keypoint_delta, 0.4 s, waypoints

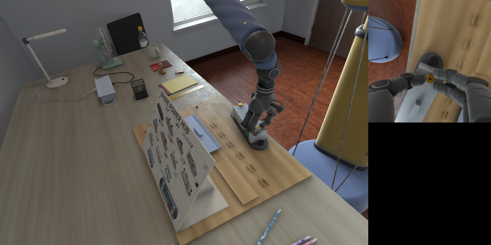R 221 628 643, -4 100 -3, -84 -5 -54, 15, tips 0 -21 158, 15 16 159, -15 18 160. Camera 707, -9 65 76, 99 13 0

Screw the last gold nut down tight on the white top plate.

R499498501499501508504500488t500499500i500502500m500501500
